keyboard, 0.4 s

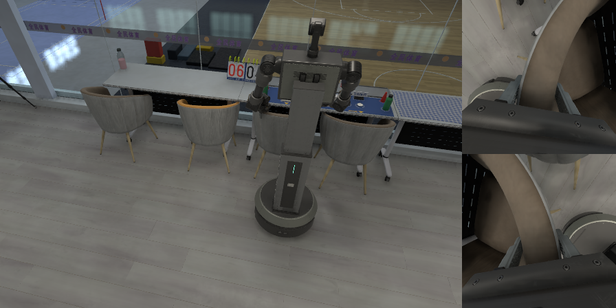R 650 1512 2129, 2 98 22, 49 18 -86, 63. L 288 1511 2203, 5 98 21, 79 -17 59, 63. Base. Camera 2269, 0 67 74, 100 0 0

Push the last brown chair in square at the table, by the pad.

R> r5 s1 z37 L> r1 s1 z37
